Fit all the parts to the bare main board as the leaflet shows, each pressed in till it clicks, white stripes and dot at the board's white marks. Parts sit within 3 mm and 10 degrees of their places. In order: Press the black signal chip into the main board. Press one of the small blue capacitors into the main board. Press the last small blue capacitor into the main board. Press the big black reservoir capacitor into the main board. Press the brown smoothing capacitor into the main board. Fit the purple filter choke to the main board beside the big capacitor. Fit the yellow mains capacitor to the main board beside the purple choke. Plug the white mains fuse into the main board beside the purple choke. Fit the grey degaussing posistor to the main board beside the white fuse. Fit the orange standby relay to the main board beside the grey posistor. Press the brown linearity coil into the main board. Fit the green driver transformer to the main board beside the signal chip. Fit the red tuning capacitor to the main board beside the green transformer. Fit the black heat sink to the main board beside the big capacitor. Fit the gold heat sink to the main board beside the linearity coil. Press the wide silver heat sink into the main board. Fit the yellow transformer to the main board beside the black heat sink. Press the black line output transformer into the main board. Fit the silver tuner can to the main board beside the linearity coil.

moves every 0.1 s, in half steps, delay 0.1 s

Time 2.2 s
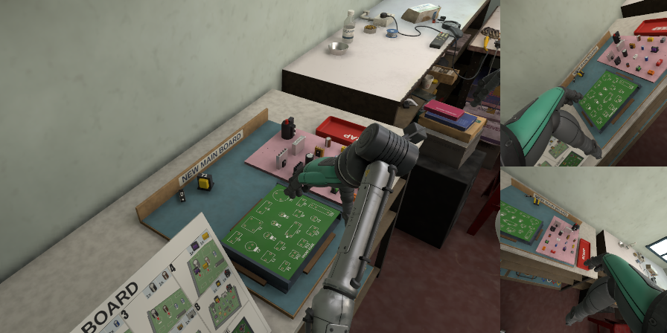C539 R629605422501600501440500580096t515488623i521606624m504606625r487607622l472604602e718598393 L531626377500600499561499420096t515512623i521394624m504394625r487393622l472396602e517618288

hold
B501500501
B505499503
R500500500 B511498507
B517497511
L497502503 B521496514
B526494517
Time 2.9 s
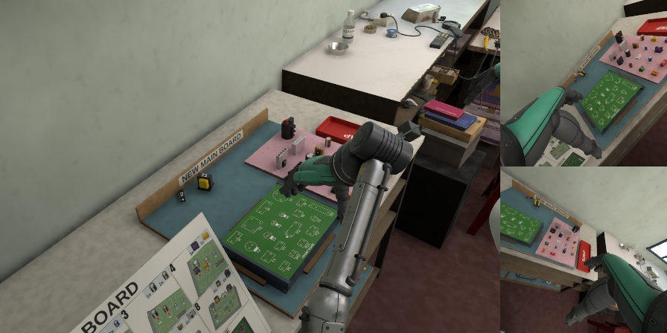C539 R625605425501600501438500579096t515488623i521606624m504606625r487607622l472604602e714598398 L528626378500600499562499422096t515512623i521394624m504394625r487393622l472396602e516618289

B530494520
B534494523
B536493525
B539492527
B541492527
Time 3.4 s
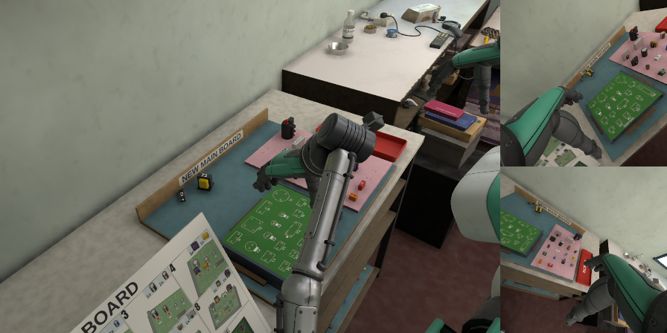C539 R608605438501600501433500574096t515488623i521606624m504606625r487607622l472604602e700598417 L516626384500600499568499426096t515512623i521394624m504394625r487393622l472396602e510618294

B542493527
B541493527
B540493527
B538492526
B536493524
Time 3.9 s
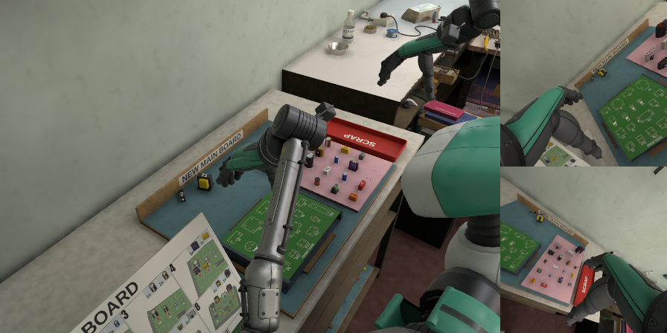C539 R585605453501600501426500567096t515488623i521606624m504606625r487607622l472604602e678598441 L498626389501600499575499433096t515512623i521394624m504394625r487393622l472396602e501618300

B533494522
B530495520
B525495517
B520496514
B515497510
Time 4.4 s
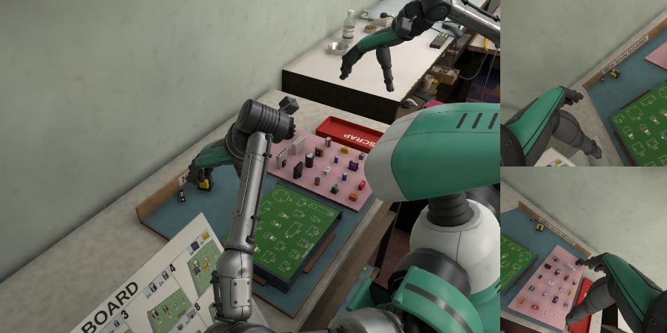C539 R566605462501600501421500561096t515488623i521606624m504606625r487607622l472604602e660598457 L484626393501600499579499439096t515512623i521394624m504394625r487393622l472396602e494618303

B510498506
hold
hold
hold
hold
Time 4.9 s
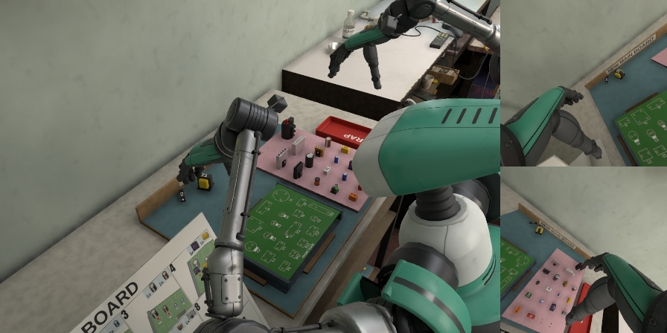C539 R561605465501600501419500559096t515488623i521606624m504606625r487607622l472604602e654598462 L480626393501600499581499441096t515512623i521394624m504394625r487393622l472396602e492618304

hold
E501502
E507519
E518547
E529576
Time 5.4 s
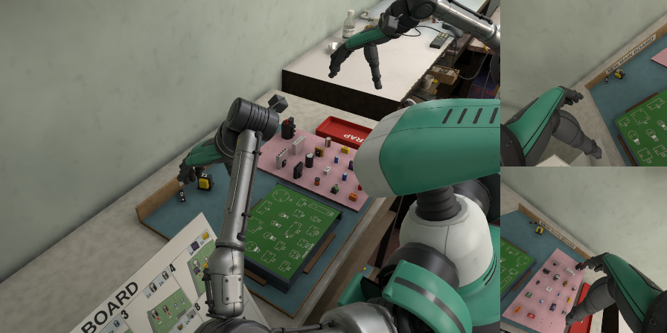C539 R561605465501600501419500559096t515488623i521606624m504606625r487607622l472604602e655598462 L481626393501600499581499441096t515512623i521394624m504394625r487393622l472396602e492618304

E534589
E530579
E519551
hold
hold
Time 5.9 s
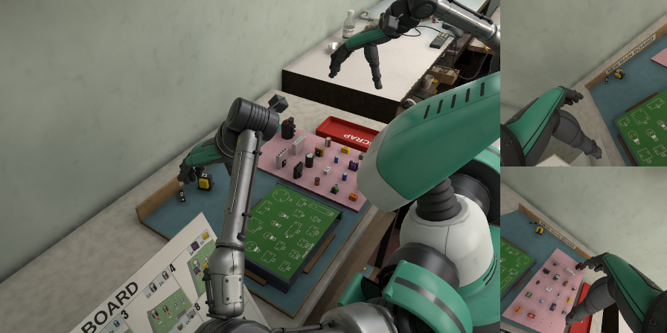C539 R561605465501600501420500559096t515488623i521606624m504606625r487607622l472604602e655598462 L481626393501600499581499441096t515512623i521394624m504394625r487393622l472396602e492618304

hold
hold
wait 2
E504499
E523493
E554482
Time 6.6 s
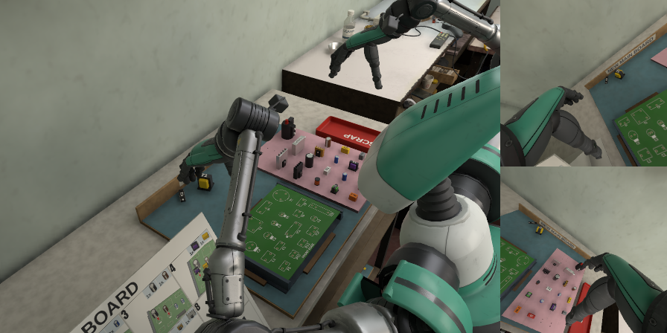C539 R561605465501600501420500559096t515488623i521606624m504606625r487607622l472604602e655598462 L481626393501600499581499441096t515512623i521394624m504394625r487393622l472396602e492618304

E589470
E615462
E625458
E617461
E590470
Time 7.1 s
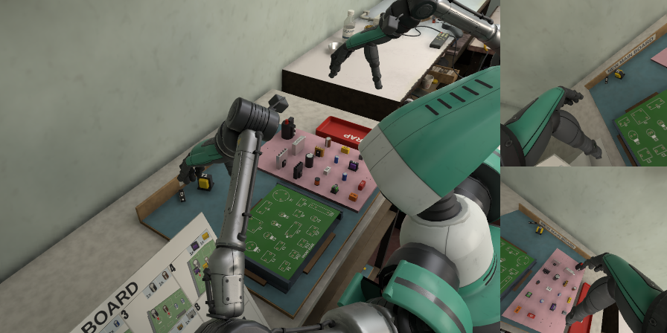C539 R561605465501600501420500559096t515488623i521606624m504606625r487607622l472604602e655598462 L481626393501600499581499441096t515512623i521394624m504394625r487393622l472396602e492618304

E555482
hold
hold
hold
hold
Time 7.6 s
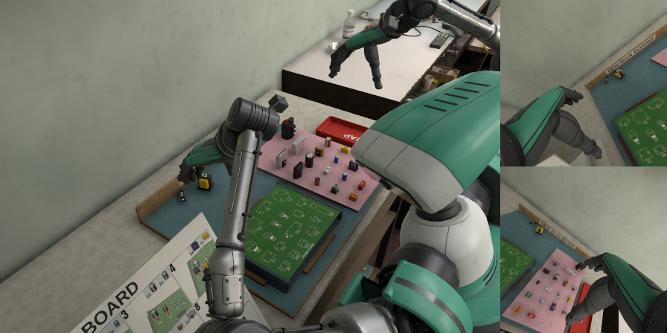C539 R561605465501600501420500559096t515488623i521606624m504606625r487607622l472604602e655598462 L481626393501600499581499441096t515512623i521394624m504394625r487393622l472396602e492618304

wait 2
E496501
E478506
E447514
E412523
E382531
E364536
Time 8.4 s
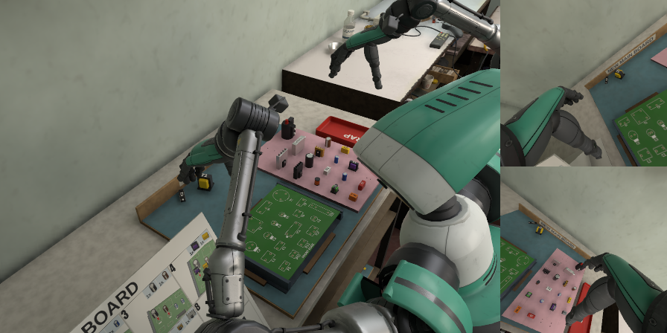C539 R561605465501600501420500559096t515488623i521606624m504606625r487607622l472604602e655598462 L481626393501600499581499441096t515512623i521394624m504394625r487393622l472396602e492618304

E361537
E373533
E400526
E436517
hold
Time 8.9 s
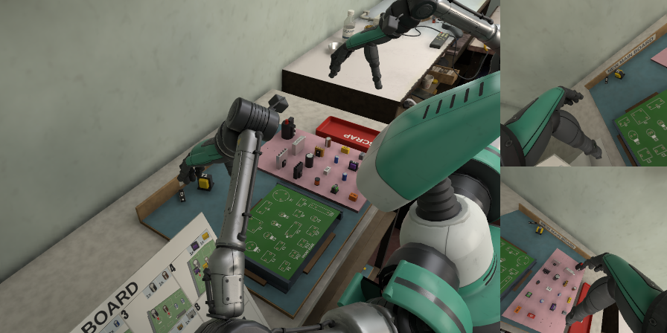C539 R561605465501600501420500559096t515488623i521606624m504606625r487607622l472604602e655598462 L481626393501600499581499441096t515512623i521394624m504394625r487393622l472396602e492618304

hold
hold
hold
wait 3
Ri499500500m500495500r500499500
Ri497500500m500471496r500482501l500495503
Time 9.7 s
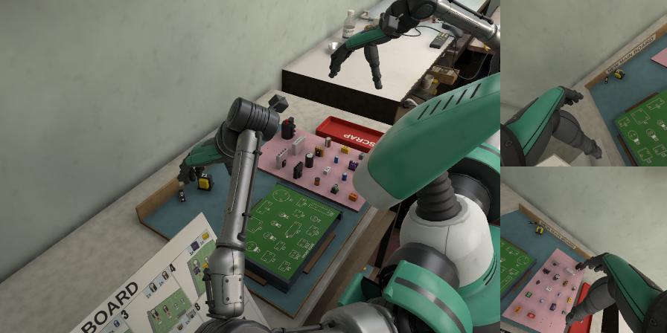C539 R561605465501600501420500559096t515488623i521606624m504606625r487607622l472604602e655598462 L481626393501600499581499441096t515512623i521394624m504394625r487393622l472396602e492618304

Ri495500500m501446477r501452490l503467506
Ri495500500m502446460r502437461l507440489
Rm502467455r502454449l507441460
Rm501489470r502480458l502468454
Rm500499488r501497482l501494468
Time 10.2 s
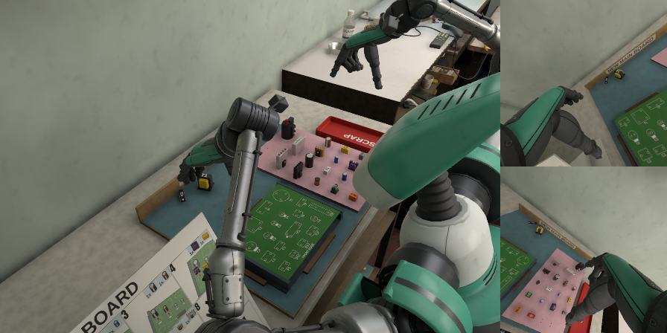C539 R561605465501600501420500559073t515488623i516605624m506546588r489542588l478545593e655598462 L481626393501600499581499441096t515512623i521394624m504394625r487393622l472396602e492618304

Rm500499496l501501491
Rr500501495l501501496
Rt500504501i500491502r500501496
R500502500t500509502i500485502
Rt500511501i500484501l500500499
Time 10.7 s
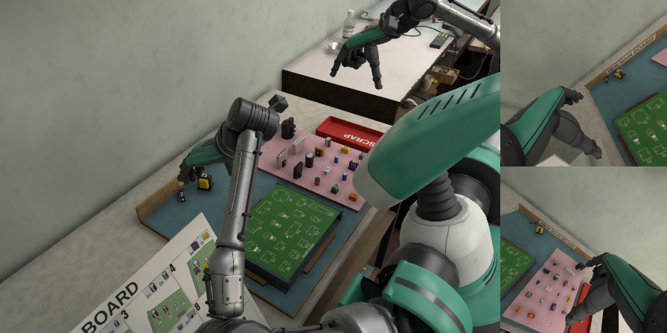C539 R561605465501600501420500559070t515488623i515604624m506543575r490540567l479539561e655598462 L481626393501600499581499441096t515512623i521394624m504394625r487393622l472396602e492618304

Rt500513500i500488500
R502500499t500511500i500489500
Rt500511500i500488500
Rt500513500i500488500
Rt500511500i500489500
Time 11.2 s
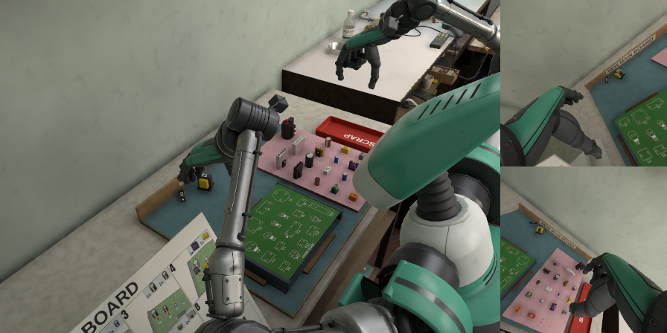C539 R561606464501600501420500559041t515506625i515581626m506543574r490540566l479539560e655598462 L481626393501600499581499441096t515512623i521394624m504394625r487393622l472396602e492618304

Rt500510500i500495500
Rt500509500i500496500 L502496499
Rt500503500i500494499r500500499 L504492499503502500500
Rt501515497i502480495m500500498r500500497l500500498 L508488497507502502500
Rt500502500i500499500m500501500r500500499l500499500 L509486496510504503500e498512491
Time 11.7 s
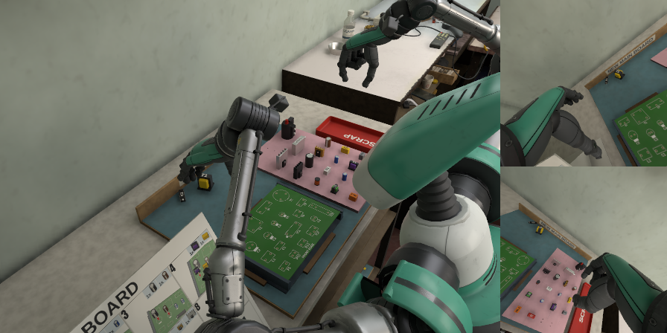C539 R561606464501600501420500559021t515521625i515571625m506543574r490540566l479539560e655598462 L481625393500600500580500440096t515512623i521394624m504394625r487393622l472396602e492618304

Rt500510498i500494499m500500499l500500499 L511482494512504503500e497516490
Rt499496501i498511502m500500501r500500502l500500501 L512478493515506504500e499516486
Ri499506501 L516472488516506505500e501516482
Rr500500501 L518468484518506507500e500520483
L517464480520504507500e502522479
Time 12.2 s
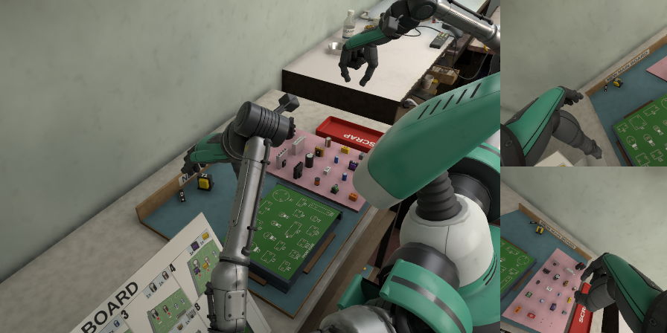C539 R561606464501600501420500559015t515526624i515567625m506543574r490540566l478539559e655598462 L484620392497599512578510438096t515512623i521394624m504394625r487393622l472396602e492621301

Ri500501500 L519460476523504508500e504524475
L520456470524504509500e504526475
L522452466525504514500e507524472
L525452459526502515500e511526467
L527452455527500517500e514526465
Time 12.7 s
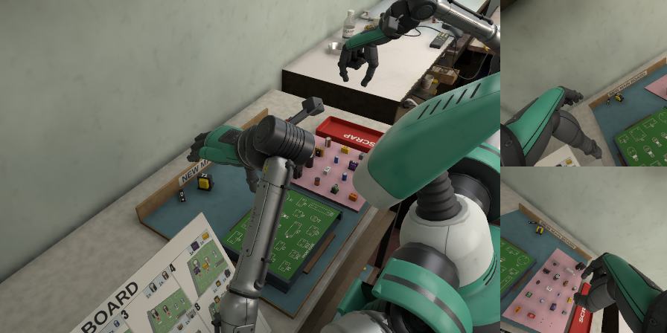C539 R561606464501600501419500559018t515524624i515570625m506543574r490540566l478539559e655598462 L488609386489594532573529439096t515512623i521394624m504394625r487393622l472396602e493627294

L528450450527500520500e517526463
L531448445528498524500e520526460
L536452441526496525500e524526458
L542454439526494528500e528524457
L545456440524492532500e532518459
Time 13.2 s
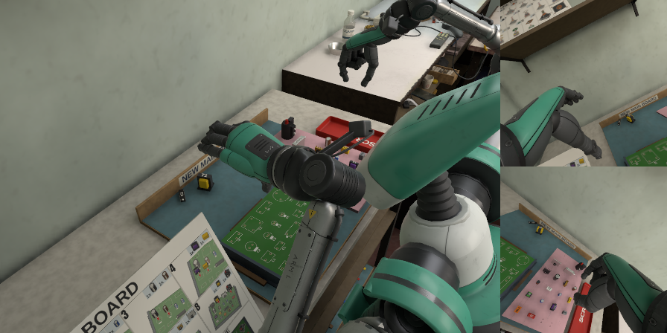C539 R561606464501600501419500559018t515524624i515570625m506543574r490540566l478539559e655598462 L495596374471579553565557451096t515512623i521394624m504394625r487393622l472396602e498634284

L549460442522490533500e535518457
L543458461524494532500e543514454
L517458500523506525500e547512456
L485458533522520513500
L464462546522526506500
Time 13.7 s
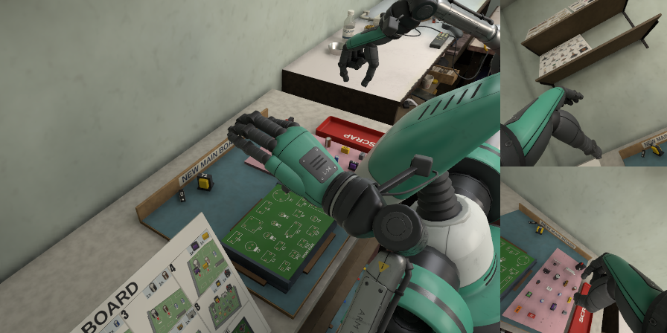C539 R561606464501600501419500559018t515524624i515570625m506543574r490540566l478539559e655598462 L505584364449555566548582468096t515512623i521394624m504394625r487393622l472396602e508638273

L459464542524526505500e546498468
L461466534525524507500e552492466
L462470526526522508500e553486471
L460474520524522509500e548484474
L460478510523520511500e548482477
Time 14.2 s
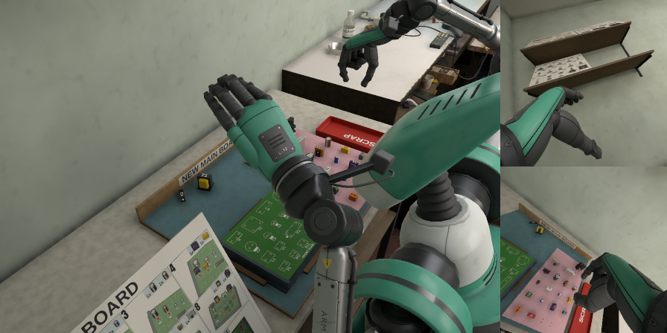C539 R561606464501600501419500559018t515524624i515570625m506543574r490540566l478539559e655598462 L496575375462537585536590476096t515512623i521394624m504394625r487393622l472396602e519638266

L462484503523520511500e547476483
L468488497521518512500e544476485
L474490492519516516500e542470489
L484490485515516521500e541468492
L504492482509516528500e538470494
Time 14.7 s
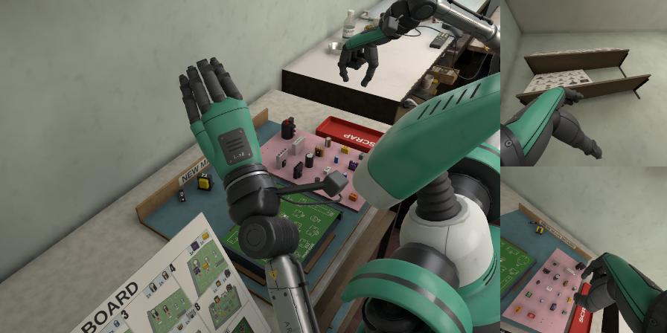C539 R561606464501600501420500559018t515524624i515570625m506543574r490540566l478539559e655598462 L488570376474517595522597488096t515512623i521394624m504394625r487393622l472396602e530631262

L523498483501518534500e538470497
L534516489489520536500e537468500
L538536497475522531500e536468501
L537552500467522527500e532468503
L533566498460522520500e530468507
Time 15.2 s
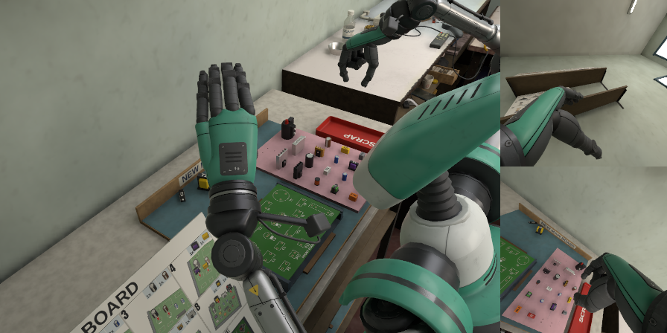C539 R561606464501600501419500559018t515524624i515570625m506543574r490540566l478539559e655598462 L493572373486516598492598483096t515512623i521394624m504394625r487393622l472396602e540623261

L525574494456522515500e529468509
L520578490453518510500e526468511
L517578485452514506500e524470509
L513572478454512502500e522474509
L509568476457510499500e517476510
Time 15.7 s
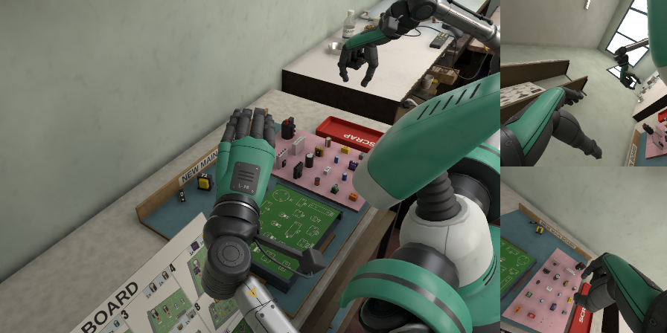C539 R561606464501600501419500559018t515524624i515570625m506543574r490540566l478539559e655598462 L501593371499551586475583450096t515512623i521394624m504394625r487393622l472396602e548616263

L507560475460508500500e514480509
L502550476464504499500e512482509
L502540476470502497500e510484507
L503532480478502497500e509488506
L502522486483502497500e504490505
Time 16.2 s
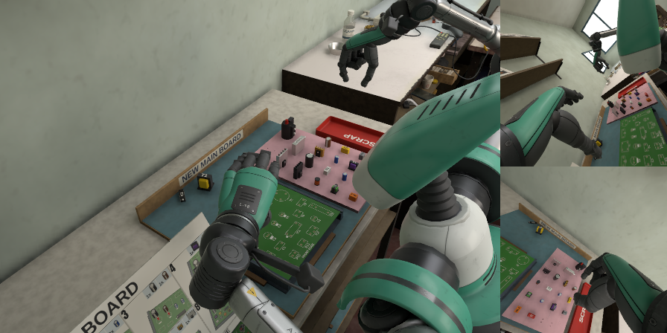C539 R561606464501600501419500559018t515524624i515570625m506543574r490540566l478539559e655598462 L502609363504576565473563427096t515512623i521394624m504394625r487393622l472396602e551611265

L501512492489500498500e502494503
L499504496
hold
hold
hold
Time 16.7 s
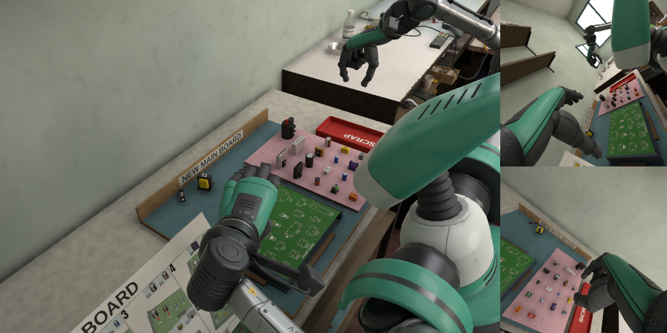C539 R561606464501600501420500559018t515524624i515570625m506543574r490540566l478539559e655598462 L503612361506581558473557422096t515512623i521394624m504394625r487393622l472396602e552610265

L484516485506492508500e503532483
L468534467512484513500e509564468
L459544458516480515500e516574468
L458544459513480515500e526556478
L460542462512478516500
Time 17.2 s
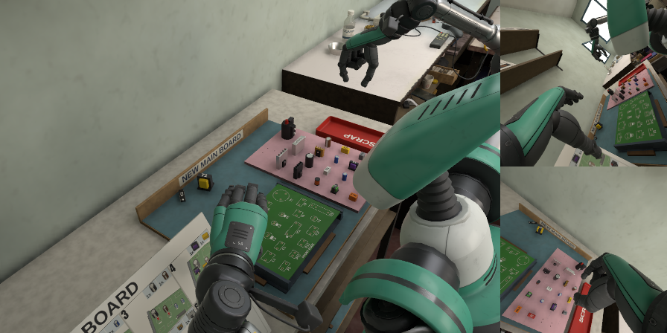C539 R561606464501600501419500559018t515524624i515570625m506543574r490540566l478539559e655598462 L496619355492576565477562425096t515512623i521394624m504394625r487393622l472396602e554620260

L460542462513478518500
L459542461515480517500
L458544459513480515500
L459544461513478515500
L462542466513480515500
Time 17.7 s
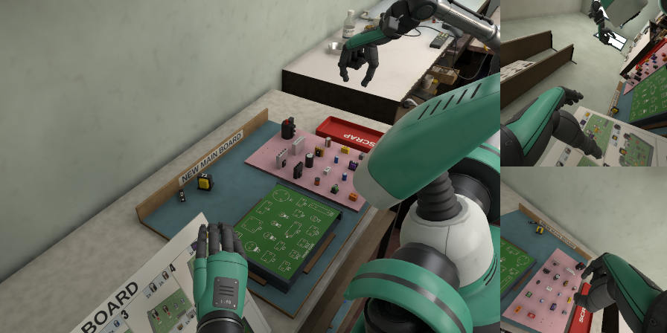C539 R561606464501600501419500559018t515524624i515570625m506543574r490540566l478539559e655598462 L484630345469564570481568429096t515512623i521394624m504394625r487393622l472396602e563630258

L476526478507488510500
L490510490
hold
hold
hold
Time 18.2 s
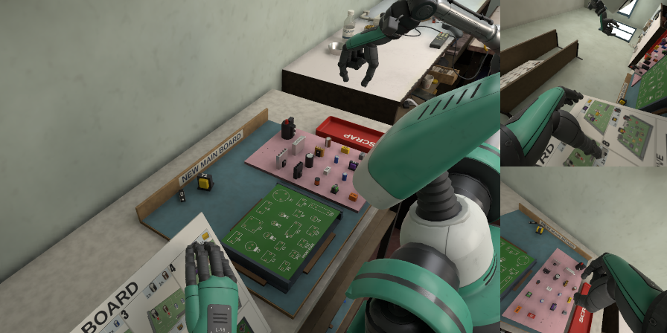C539 R561606464501600501420500559018t515524624i515570625m506543574r490540566l478539559e655598462 L479634341461559571483571431096t515512623i521394624m504394625r487393622l472396602e566635257

R501498502
R505496506498502504500
R512494513496506508500
R520492520494508512500
R526488525493508515500e526528505
R531488532491510519500e532536506
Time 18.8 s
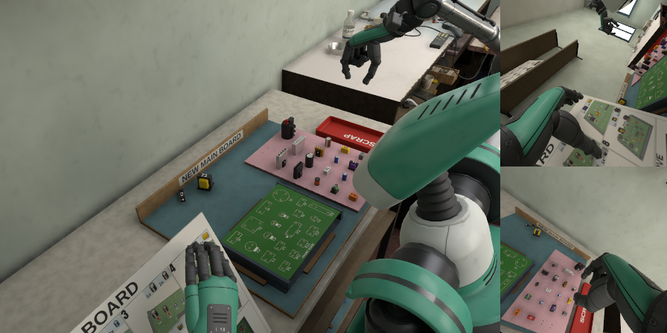C539 R563605467496600498422498562018t515524624i515570625m506543574r490540566l478539559e657601463 L479634341461559570483570431096t515512623i521394624m504394625r487393622l472396602e566635257

R533488535488512521500e533546511
R536490538485512523500e530556517
R534492539483512527500e528564521
R531496539481510529500e523572525
R526500535480508530500e514576529
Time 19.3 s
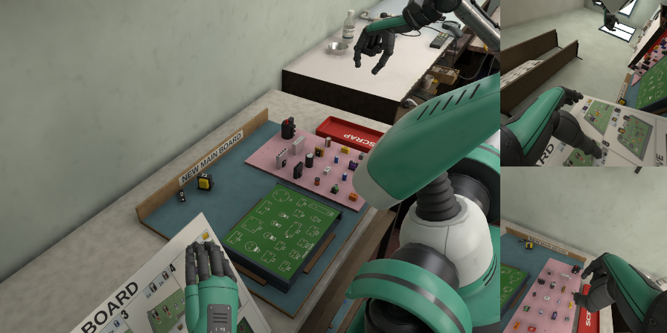C539 R571602476474596488429490570018t515524624i515570625m506543574r490540566l478539559e665614467 L479634341461559570483570431096t515512623i521394624m504394625r487393622l472396602e566635257

R518502531478504531500e502582533
R505502524477500529500e488582538
R491504514477496529500e472580543
R477498502479490528500
R462494486480486527500e440566550
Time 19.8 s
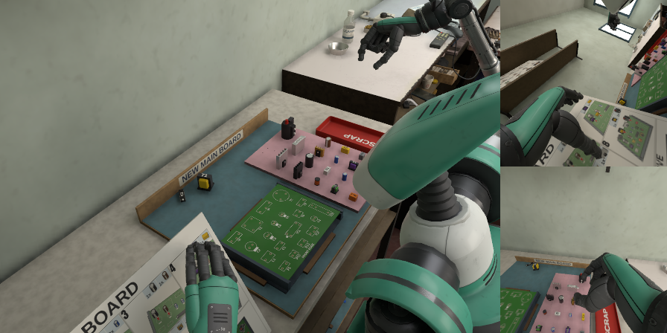C539 R573602482449581471435486574018t515524624i515570625m506543574r490540566l478539559e664636476 L479634341461559570483570431096t515512623i521394624m504394625r487393622l472396602e566635257

R447488472481482524500e423556547
R434478451485476523500e404542546
R426472433489474518500e394524541
R411482424490472507500e379506535
R391510426491474492500e376492524
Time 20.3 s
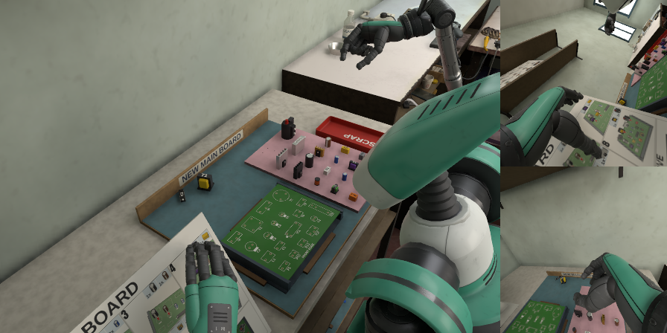C539 R559597473441563450426482564018t515524624i515570625m506543574r490540566l478539559e643648488 L479634341461559570483570431096t515512623i521394624m504394625r487393622l472396602e566635257

R374536427493478478500e373486514
R372552418500482470500e374474501
R379556403508484467500e378466490
R390558392516486468500e385458478
R404562387523490471500e396454470
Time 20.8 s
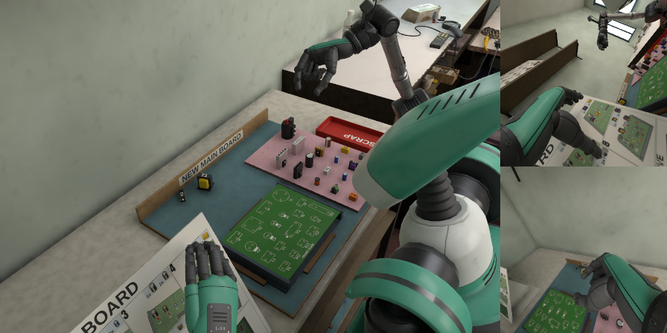C539 R529606451465571439413499549018t515524624i515570625m506543574r490540566l478539559e610643490 L479634341461559570483570431096t515512623i521394624m504394625r487393622l472396602e566635257

R418564389529494471500e408448463
R431564397533498473500e415446456
R442564408536500478500e424448451
R453562420537500483500e435452449
R465560432537502485500e444454447
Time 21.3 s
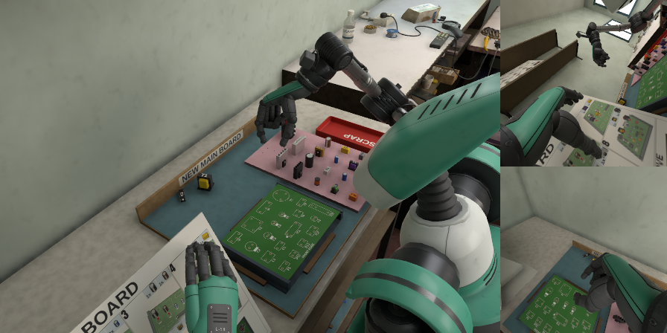C539 R509623425489591459411510545018t515524624i515570625m506543574r490540566l478539559e585629480 L479634341461559570483570431096t515512623i521394624m504394625r487393622l472396602e566635257

R473554443534504489500e456456450
R477548455533504491500e461464454
R481538467530504493500e470466455
R485534476525504497500e475476463
R490526483519504499500e484480472
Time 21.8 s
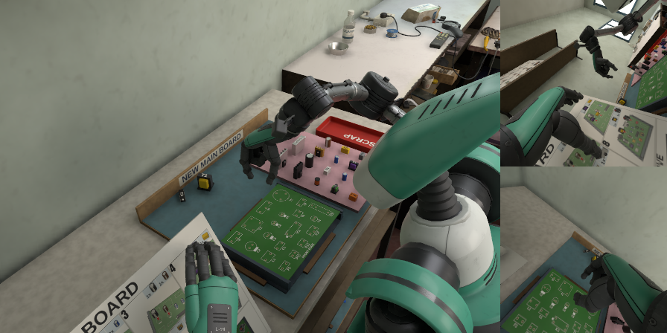C539 R502636412499599488413505550018t515524624i515570625m506543574r490540566l478539559e574619467 L479634341461559570483570431096t515512623i521394624m504394625r487393622l472396602e566635257

R494516489514502499500
R498510494510502500500
hold
hold
hold
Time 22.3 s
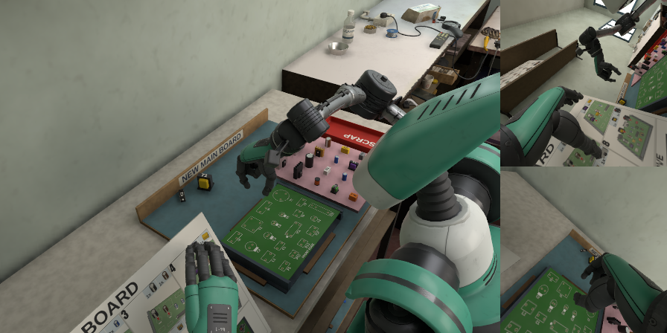C539 R500641410500600500415500552018t515524624i515570625m506543574r490540566l478539559e571616462 L479634341461559570483570431096t515512623i521394624m504394625r487393622l472396602e566635257

R508524494500494500500e512490506
R516548488500490500500e515496514
R522560486499488498500e510510517
R522560486499488498500
R521562485500486500500
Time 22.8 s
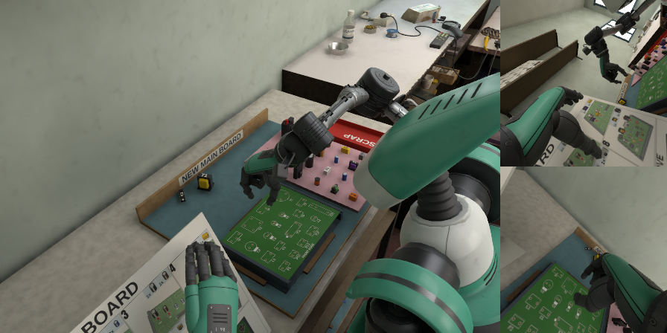C539 R503649408500600500412500547018t515524624i515570625m506543574r490540566l478539559e573616465 L479634341461559570483570431096t515512623i521394624m504394625r487393622l472396602e566635257

R519560486500488500500
R521558485500488500500
R519554486500488500500
R513536491
hold
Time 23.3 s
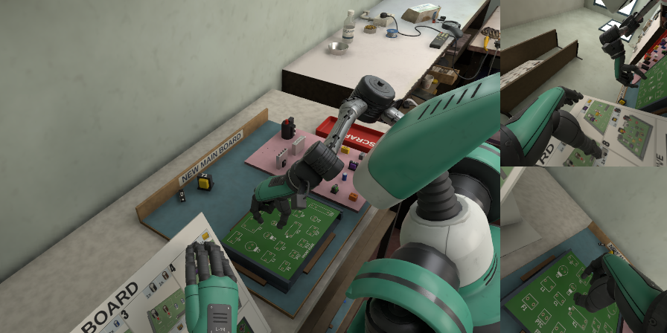C539 R507663404500600501407500538018t515524624i515570625m506543574r490540566l478539559e573623469 L479634341461559570483570431096t515512623i521394624m504394625r487393622l472396602e566635257

hold
hold
hold
R494492505500498500500
R486488511502494499500
R471486521503490500500e506498505
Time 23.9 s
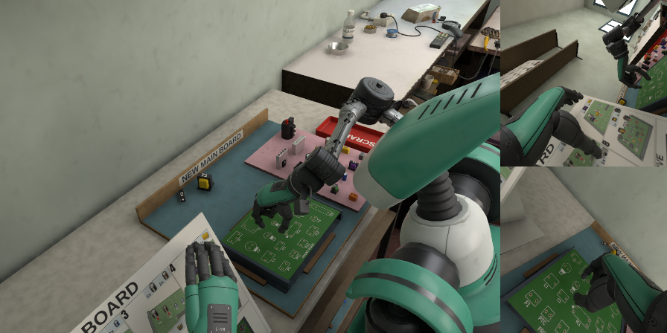C539 R508666404500600500407500536018t515524624i515570625m506543574r490540566l478539559e573624469 L479634341461559570483570431096t515512623i521394624m504394625r487393622l472396602e566635257

R457490532504488499500e505498504
R437492546507484500500e501508504
R425494553509478498500e497512502
R415500560510476500500e494518502
R410498564511474502500e488514494
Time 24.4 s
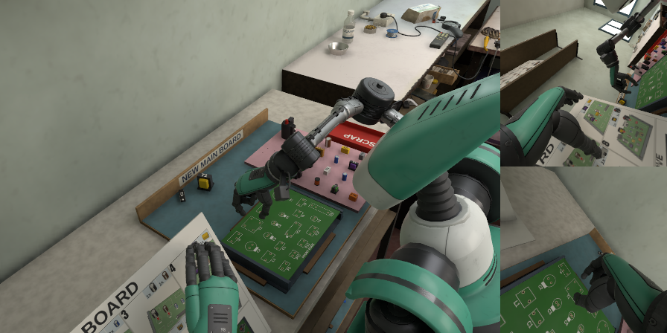C539 R495663413502600505403500523018t515524624i515570625m506543574r490540566l478539559e573625470 L479635341461559570483570431096t515512623i521394624m504394625r487393622l472396602e566635257

R409502565511474502500e483518490
R407500566510474503500e479516485
R408504568511474504500
R410502566511474504500
R412506563511476504500
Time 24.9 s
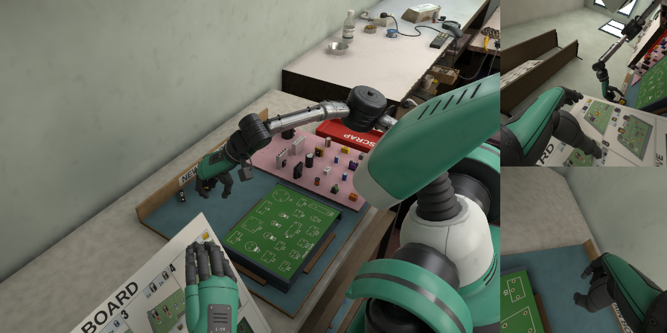C539 R471663431499599515400499500018t515524624i515570625m506543574r490540566l478539559e568629466 L479634341461559570483570431096t515512623i521394624m504394625r487393622l472396602e566635257

R417512559509476506500
R428524551509478506500
R440532544509482506500
R458536531508486504500
R474538519505488504500
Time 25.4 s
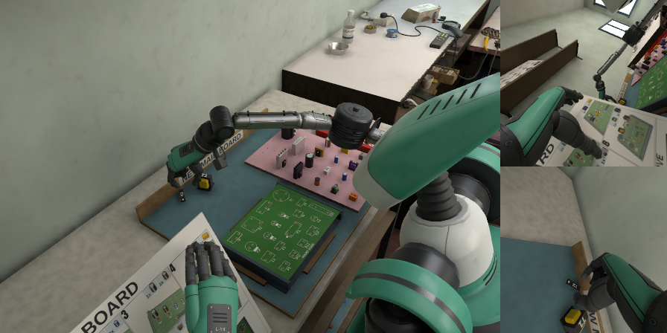C539 R451668446493597522402498480018t515524624i515570625m506543574r490540566l478539559e559636456 L479634341461559570483570431096t515512623i521394624m504394625r487393622l472396602e566635257

R488534507502492503500
R496526501502496503500e501508504
R498512501501498502500
R500502500
hold
